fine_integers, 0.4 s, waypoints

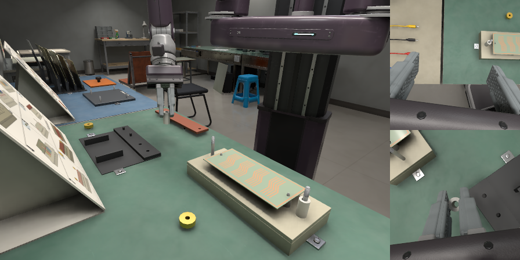R 326 -193 120, 36 40 -84, 75 -66 1, 16. L 301 378 352, 53 -23 -82, -40 -92 -1, 94. Base. Camera 749 232 324, -73 -56 -39, -62 79 2
32636,-19266,12025,-25708,-11622,-7557,1605,30099,37772,35194,28249,-5931,9009,9400,0,0,0

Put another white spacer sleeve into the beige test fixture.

32564,-4140,13375,-21755,-16427,-6490,897,30101,37831,35183,28233,-5932,9018,9400,-10,6,2
